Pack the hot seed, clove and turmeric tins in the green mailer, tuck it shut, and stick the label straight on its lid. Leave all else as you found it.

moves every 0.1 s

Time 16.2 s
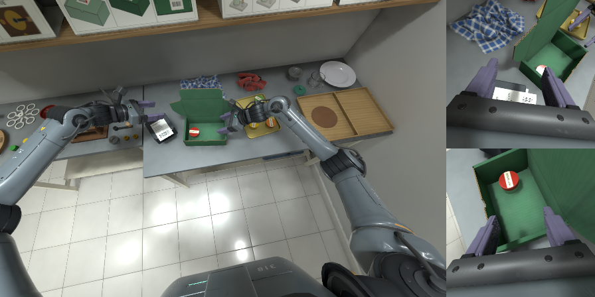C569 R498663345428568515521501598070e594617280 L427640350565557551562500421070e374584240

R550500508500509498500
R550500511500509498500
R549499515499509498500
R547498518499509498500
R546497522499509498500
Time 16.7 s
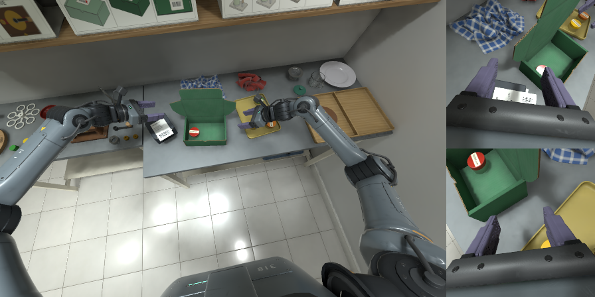C569 R525662353434571526538501592070e610613273 L427640350565557551562500421070e374584240

R546496524499509498500
R545495526500509499500
R545496526500509499500e507493500
R544496526499509498500
R544496526499509498500
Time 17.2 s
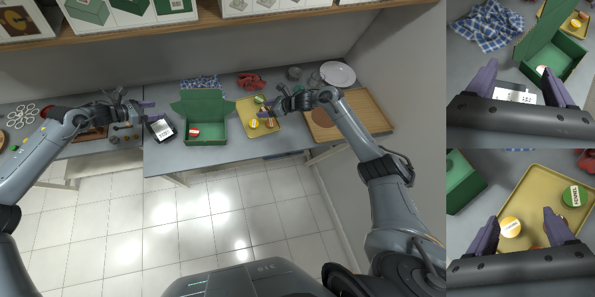C569 R550660367442573536554501584070e616608273 L427640350565557551562500421070e374584240

R544499527500509498500
R540504525500508498500
R524513518500505498500
R509519510500503499500
R501514504
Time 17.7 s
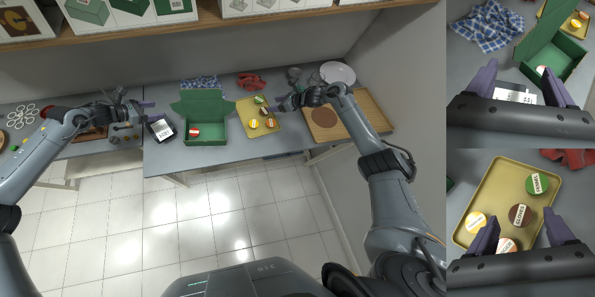C569 R565666377448574541562500578070e615605276 L427640350565557551562500421070e374584240

R500505501
hold
hold
R496507501
R492515503
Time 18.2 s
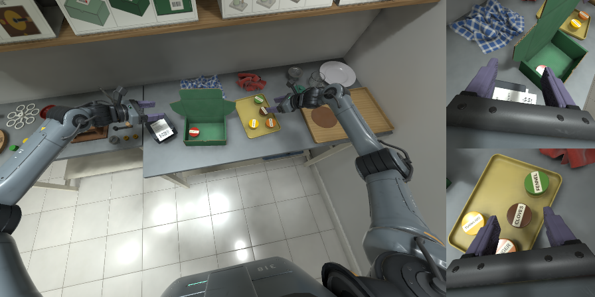C569 R564668377448574542562500578070e613606276 L428640350565557551562500421070e374584240

R488522505
R486526507
R487525506
R491520505
R495515504
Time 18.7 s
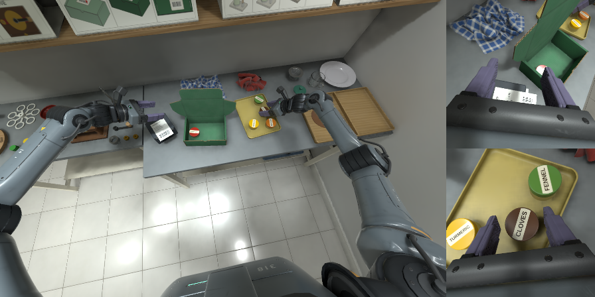C569 R557680380448574542562500578070e605609280 L427640350565557551562500421070e374584240

R496510504
R497505502
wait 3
R500500500500500500476
hold
hold
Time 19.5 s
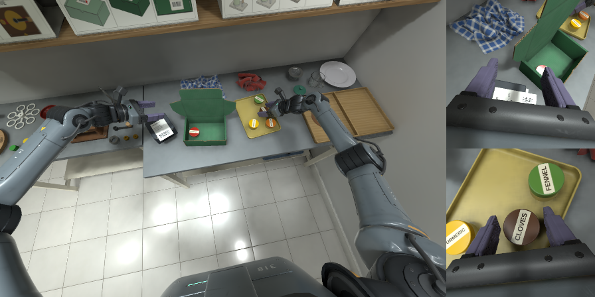C569 R556682381448574542562500578070e602610281 L427640350565557551562500421070e374584240

hold
hold
hold
R500498500
R500487500
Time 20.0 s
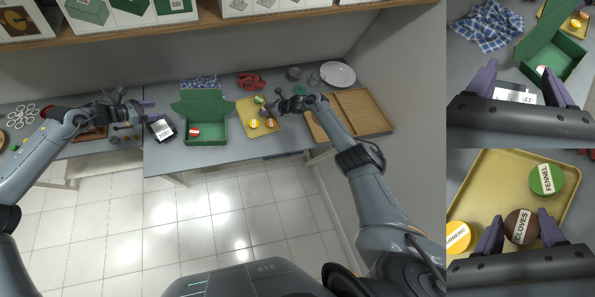C569 R556682381448574542562500578054e602610281 L427640350565557551562500421070e374584240

R499475499500499500490
R491467492500496500500
R480467482500493500500
R470477472500489500500e509503492
R463489465499486501500
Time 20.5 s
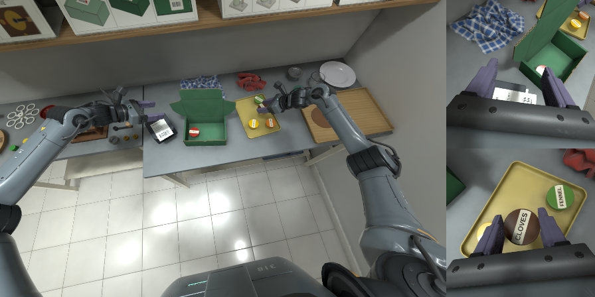C569 R548667374444575536554499584054e609608278 L428640350565557551562500421070e374584240

R458494463499485501500
R458493464500485500500
R457494466500486500500
R455494469500486500500
R453493474500487500500
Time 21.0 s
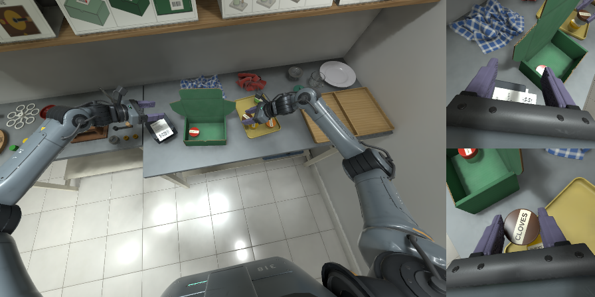C569 R525664354436575520529499596054e607611278 L428640350565557551562500421070e374584240

R451493478500488501500
R450494482499489501500
R449494484499490500500
R449494486500491500500e465502514
R449495486500491500500
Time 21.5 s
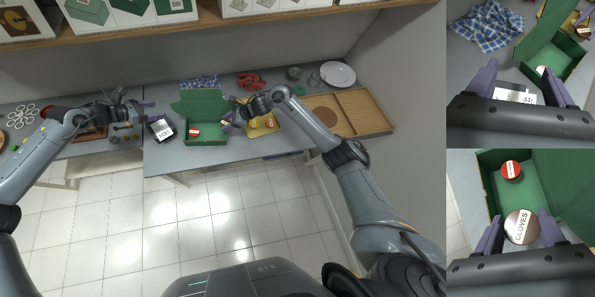C569 R497660344433574506509500600054e591612285 L428640350565557551562500421070e374584240

R449498488500491500500
R451501491500492500500
R460506496
R472510500501499500500
R486507501
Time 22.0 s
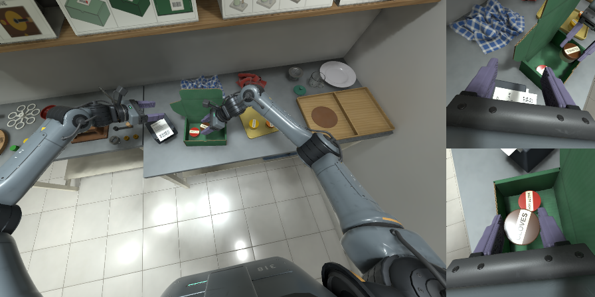C569 R473662340433574498497500600054e573610290 L427640350565557551562500421070e374584240

R496502501500500500500
hold
hold
R501510502
R501521504
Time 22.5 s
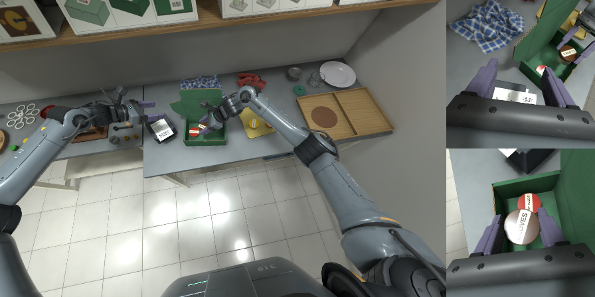C569 R472665341433574498497500600054e571610291 L427640350565557551562500421070e374584240

R500528505
R499531504
R499529502
R500525501
R501518500
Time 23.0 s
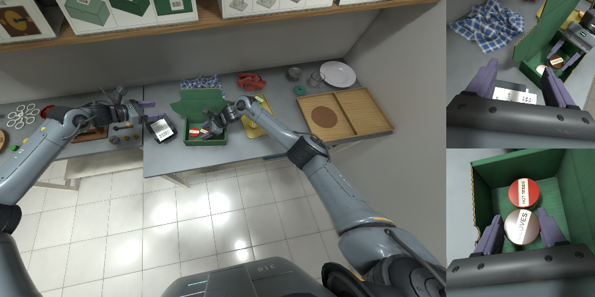C569 R472680342433574498497500600054e566613289 L427640350565557551562500421070e374584240

R501511500
hold
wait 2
R500500500500500500516
hold
hold
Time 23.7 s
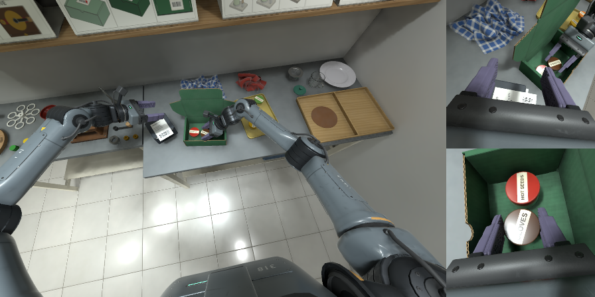C569 R472683342433574498497500600054e565614289 L427640350565557551562500421070e374584240

hold
hold
hold
R500494500
R500482500
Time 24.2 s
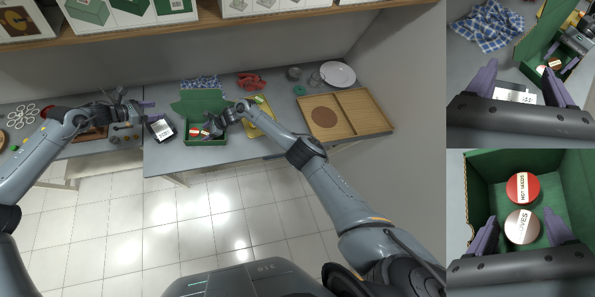C569 R472682342433574498497500600070e565613289 L427640350565557551562500421070e374584240

R503469499e512497502
R509459495e520497501
R521461494500501499500
R537474498500502498500
R548487503499503497500
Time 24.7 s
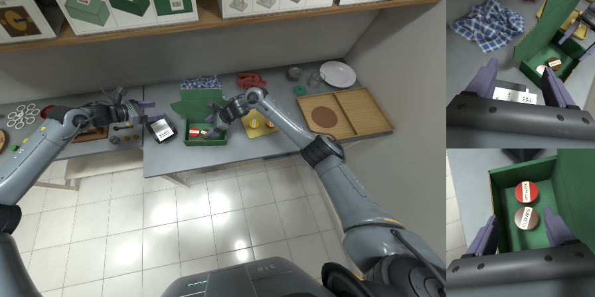C569 R482664341434575500499499600070e579612289 L427640350565557551562500421070e374584240

R553495506499504496500
R554499508499504496500
R553500510499505496500
R553499511499505496500e527494492
R553497513500504496500e527488494
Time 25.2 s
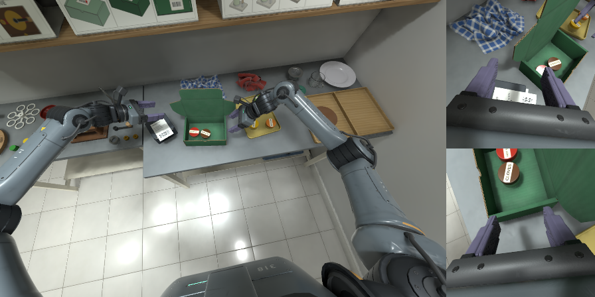C569 R511662346440580505508501600070e597608285 L427640350565557551562500421070e374584240

R553495515500504496500e527481497
R552493517499505496500e523479499
R551494518499505496500e520477500
R550495519500505496500e519473501
R540503516500504496500e511481501
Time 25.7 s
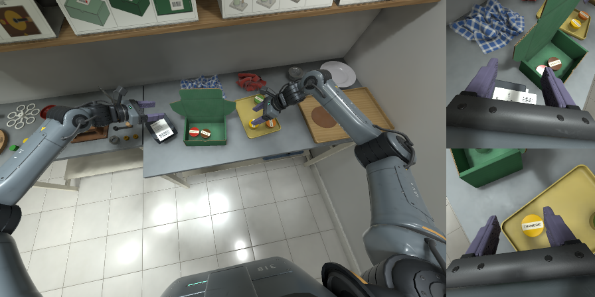C569 R540659355447584509517500598070e610596284 L427640350565557551562500421070e374584240

R522516510
R506519504500501499500
R500511501
hold
hold
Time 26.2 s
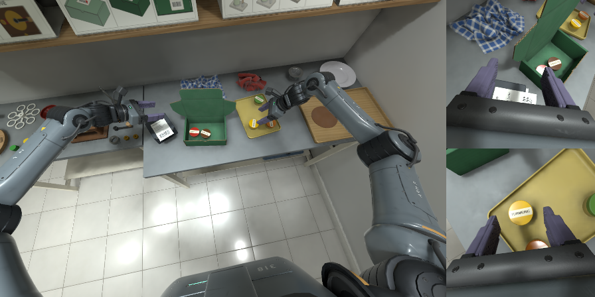C569 R546665358449586510520500598070e610596284 L427640350565557551562500421070e374584240

hold
R496508500
R493516500
R489524500
R488529501
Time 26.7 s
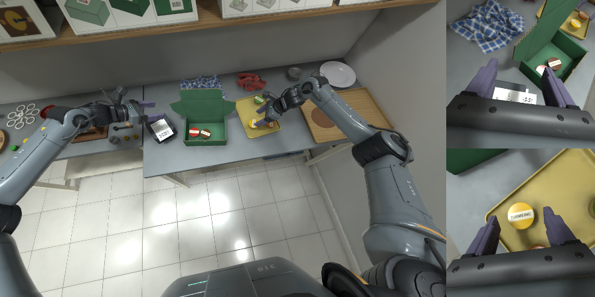C569 R543672358449586510519500598070e607598285 L427640350565557551562500421070e374584240

R489527502
R492522501
R494516501
R496511501
R498506500
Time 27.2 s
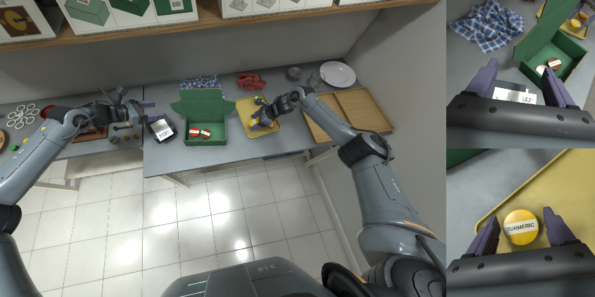C569 R539683359449586510519500598070e601603286 L427640350565557551562500421070e374584240

R500502500
hold
hold
R500499500500500500476
hold
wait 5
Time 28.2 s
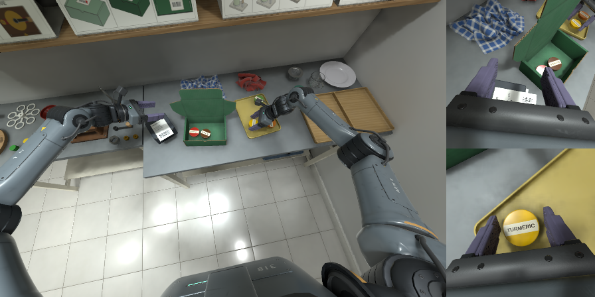C569 R539683359449586510520500598070e601603286 L427640350565557551562500421070e374584240

hold
hold
hold
R500499500
R500489500
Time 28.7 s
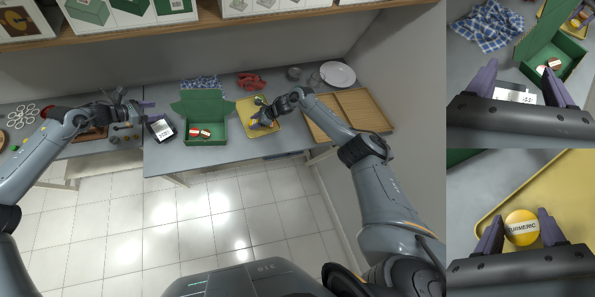C569 R539683359449586510520500598055e601603286 L427640350565557551562500421070e374584240

R498477500
R491467496500499500500
R481465491500497500500
R469474484499495500500
R459485480499494500500
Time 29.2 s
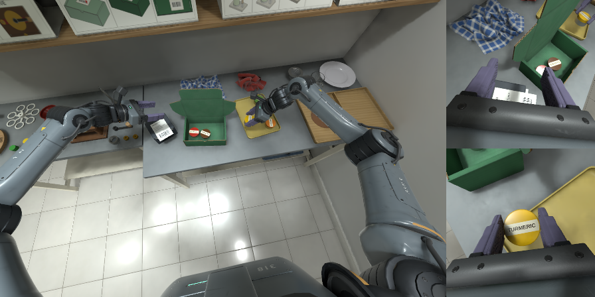C569 R528667354449586507514500599055e603598287 L428640350565557551562500421070e374584240

R454490479500494500500
R454490480500494500500
R454489483500493500500
R452488486500493500500
R451492490500493500500
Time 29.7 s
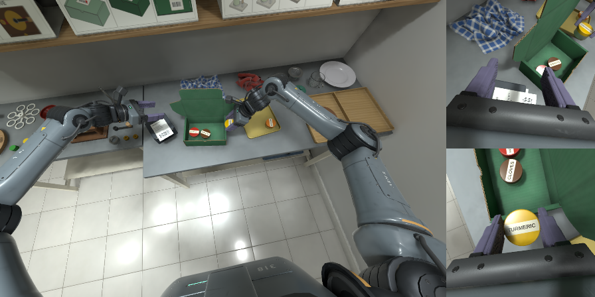C569 R502661344449586501502500600055e592599292 L428640350565557551562500421070e374584240

R453497493500494500500
R463504498
R474509502500499500500
R487507502
hold
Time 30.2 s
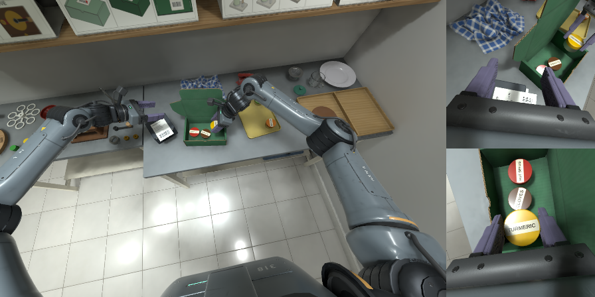C569 R487664343449586499497500600055e577599296 L427640350565557551562500421070e374584240

hold
hold
R500510502
R500521504
R500528504
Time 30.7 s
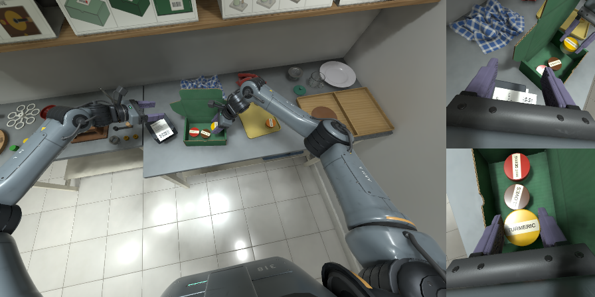C569 R487670345449586498497500600055e575600295 L427640350565557551562500421070e374584240

R500531504
R500529503
R500525501
R500517500
R500510500
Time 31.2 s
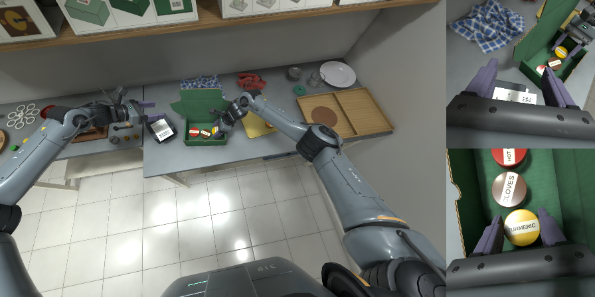C569 R487683345449586499497500600055e571604294 L427640350565557551562500421070e374584240

R500504500
hold
hold
R500500500500500500516 L499501506501504499500
R500498500 L499502512502509498500
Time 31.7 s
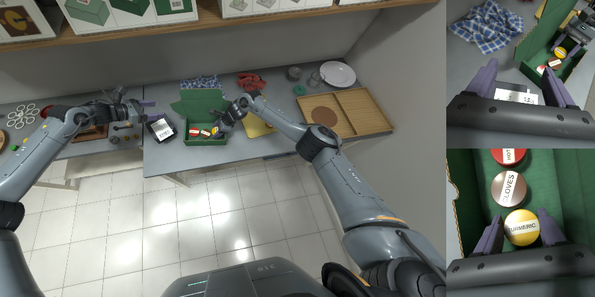C569 R487684345449586499497500600055e571605294 L427641352567556548558500419070e375584242

R500488500e504500500 L502501516501514498500
R501475500 L506501517500517500500
R506463497 L508500515500515502500
R513455494500501501500 L506499511499510503500
R523457494500504505500
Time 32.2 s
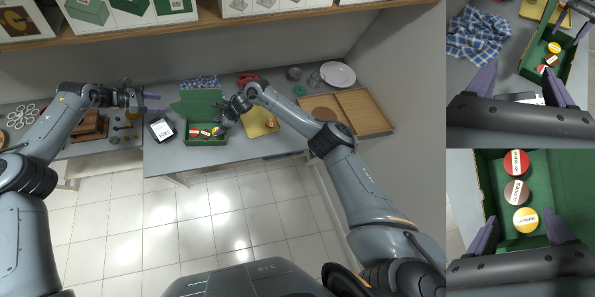C569 R491665344447585500499499600071e579601294 L430641359576557531537500407070e392578261

R532463497501507510500 L500501501499501501500
R540468500502510513500
R543470505502512515500 L501500500
R543470510502513516500
R541471515502512516500
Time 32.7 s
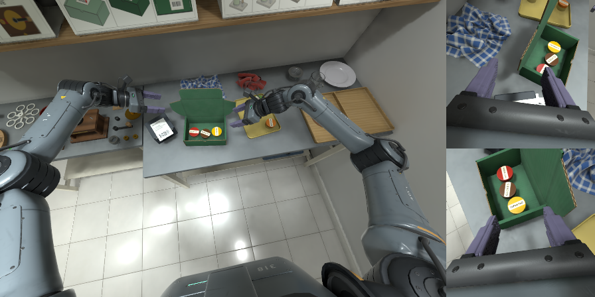C569 R513647346429569516521498598071e609602282 L430641359576557530537500407070e394578263

R535475524502511515500
R526480533501509512500
R511490534501505507500
R499498529501502503500
R496501516
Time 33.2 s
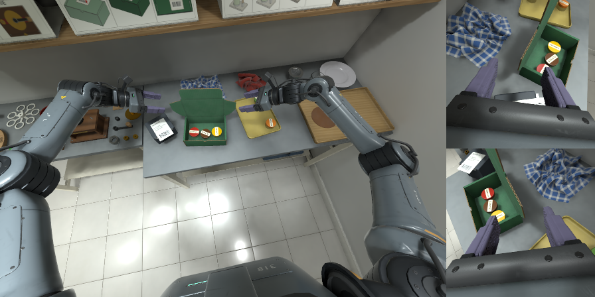C569 R521641362422557526531500595071e614601279 L430641360576557530537500407070e394578263

R498501505
hold
hold
R491506500500500500490 L509505500500500500490
R481511500 L519511501
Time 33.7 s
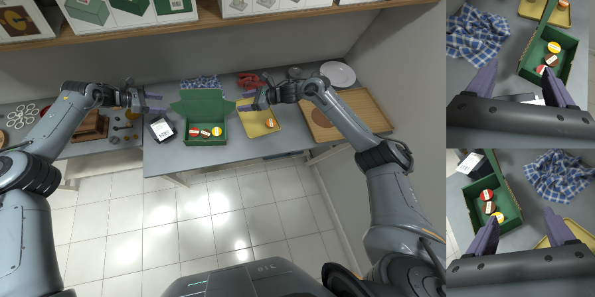C569 R518643362422557526531500595071e611602280 L433643359576557530537500407070e394578263

R474515499 L526516501
R472516499 L529516501
R476514499 L524513500
R484510500 L516509500
R492505500 L507505501
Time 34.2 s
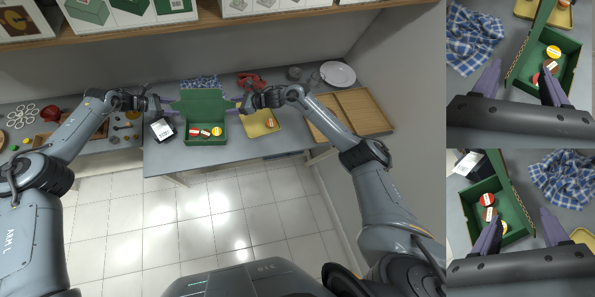C569 R506650362422557525531500595061e603606283 L444649360576557530537500407060e396583263

hold
L500500500
hold
R500500500500500500494 L500500500500500500494
hold
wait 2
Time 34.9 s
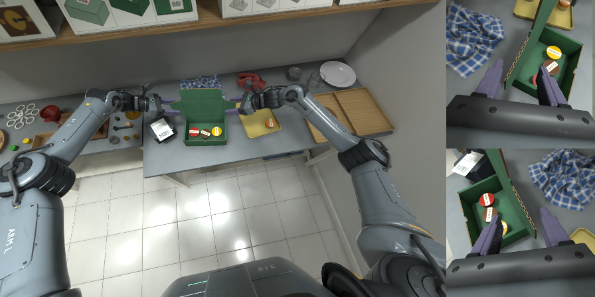C569 R506650362422557526531500595061e603606283 L445650360576557530537500407054e397584264

L500500500500500500494
R500500500500500500494
L500500500500500500494
R500500500500500500494
L500500500500500500494
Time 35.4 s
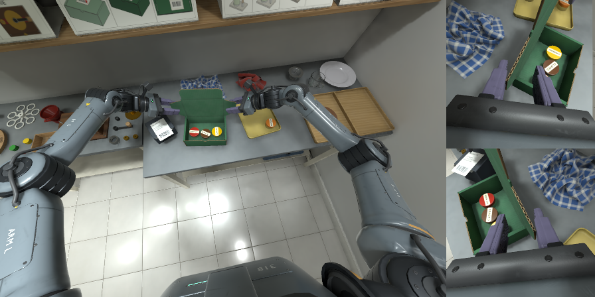C569 R506650362422557526531500595043e603606283 L444650360576557530537500407042e397584264

R500500500500500500494
L500500500500500500494
R500500500500500500494
L500500499500500500494
R500500500500500500494
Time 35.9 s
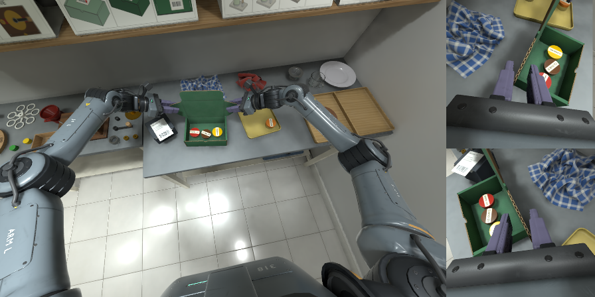C569 R506650362422557526531500595031e603606283 L444650360576557530537500407024e396584263

L501500500500500500494
R500500500500500500494
L501500500500500500494
R500500500500500500494
L500500500500500500496
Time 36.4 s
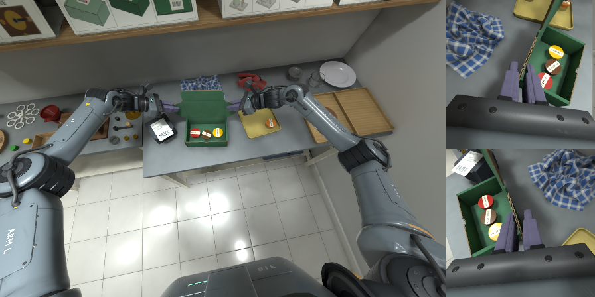C569 R506650362422557526531500595013e603606283 L445650360576558530537500407012e396584263

R500500500500501500496
L499500500500500500497
R500500500500500500497
L499500501
hold
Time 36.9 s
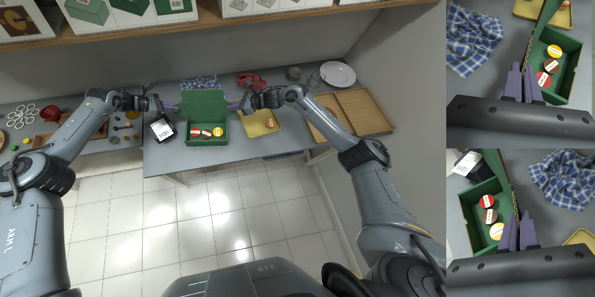C569 R506650362422557526531500595007e603606283 L445650360576558529536500407007e397584264

R501500500500502500500 L500501500500498500497
R500500499500507500497 L500501499500493500500
R499500497500512500500e506513487 L501501497500488500500
R498500495499519500500 L502502495501481500500
R496501495500524501500 L503501494501476500500
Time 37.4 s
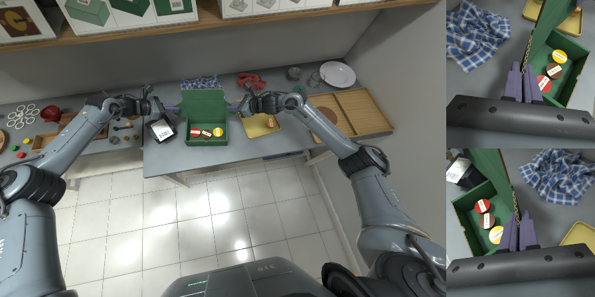C569 R506650361428558539548500588007e606611278 L445650359570558543552500415006e388588255

R495501494500526501500 L504501494500474500500
R495500495500526500500 L504501496500474500500
R494500496500525500500 L505501497500474500500
R493500497500525500500 L506501497500474500500
R493500497500526500500 L506501497500474499500
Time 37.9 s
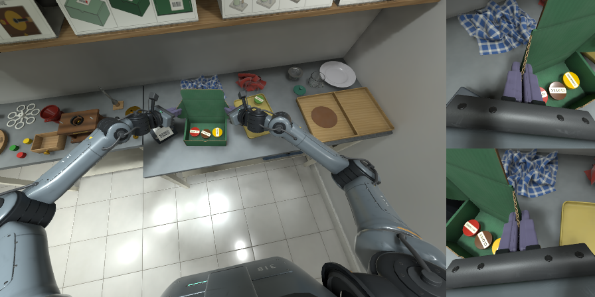C569 R504650359455557569584499555007e603620272 L447650356540558571587501450006e380596243

R492500497500526500500 L507501498500474499500
R491500498500525500500 L507501499500475500500
R492500499500525500500 L508501500500475500500
R492501497500525500500 L508502499500475500500
R492502495499523500500 L508503496500476500500
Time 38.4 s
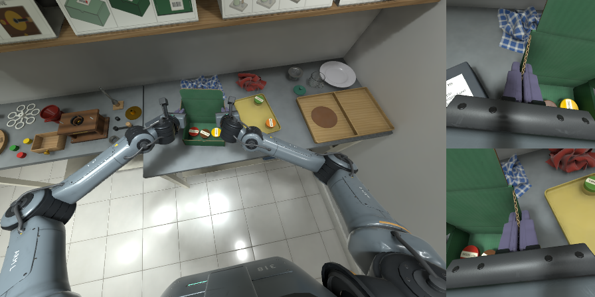C569 R501650357493557582600500508007e589620280 L451650355502557582600500497006e387603247

R494506489499517500500 L506507489500482500500
R496512481499511500500 L505513482499489500500
R498517477499505499500 L503519477499495500500
R499521477499501499504 L502522478
R499524480 L501524481499500501500
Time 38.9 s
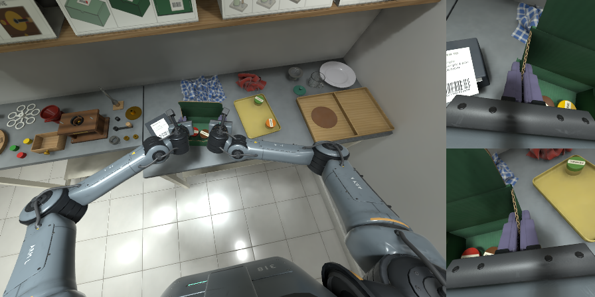C569 R499655349509556582599501488008e582615286 L452655346486556581599499517007e390606247

R500527481 L502528483
R501529484498496498500 L502530486498504502504
R502526489498493498500 L501527489498508503500
R502517494499490499500 L499518494499510502500
R502509497499489500500 L499509497499510502500
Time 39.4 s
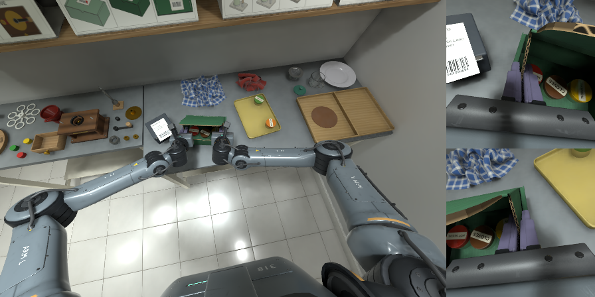C569 R500667342502557582600500498007e585613286 L452667340495556582600499507007e386603245

R502505499499493500500 L500504499499507501500
R502503499499497500500 L501502500499503500500
hold
hold
R500502499499499501517 L501501500
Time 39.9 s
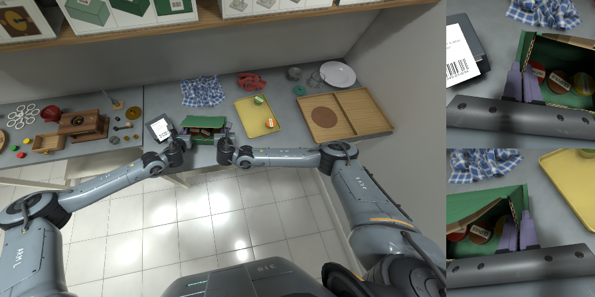C569 R500668342497557582600499504007e588613285 L451668340499557582600500501006e385602244

hold
hold
R500501499
hold
R500500500500500500500
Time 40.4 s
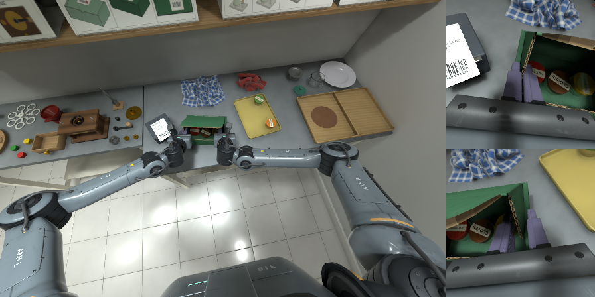C569 R500668341496558582600500504024e589614285 L451668340499557582600500501006e385602244

R500499499
R501493491
R501486481
R498480470500499500500
R494475464500497500500
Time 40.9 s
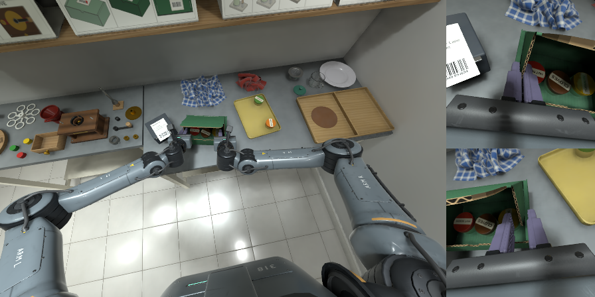C569 R500662333496557582600500505024e590610287 L452668340499557582600500501006e385602244

R489470463499495500500
R483467467498493499500
R476463480498489499500
R471459494497485499500
R471462504497484499500e487548468
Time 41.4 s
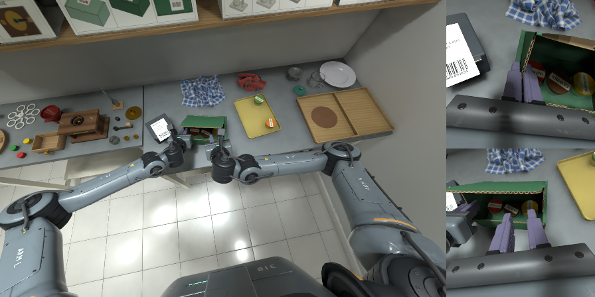C569 R489643320482561578597499523024e589617283 L452668340499557582600500501006e385602244

R471467510498483499500
R471475519498484500500
R472486527498485500500
R477500526499489500500
R485512519500495500500e481506491
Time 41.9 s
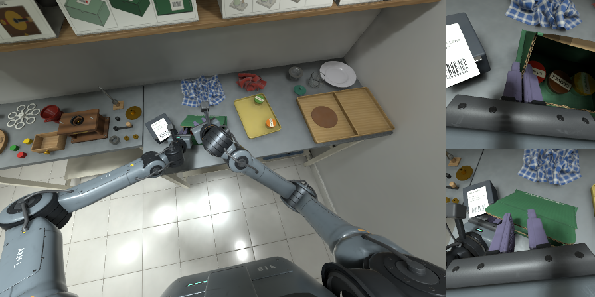C569 R474632330462565566587501549024e565642257 L452668340499557582600500501006e385602245

R492512511e500497505
R498506505
hold
hold
L500500500500500500518
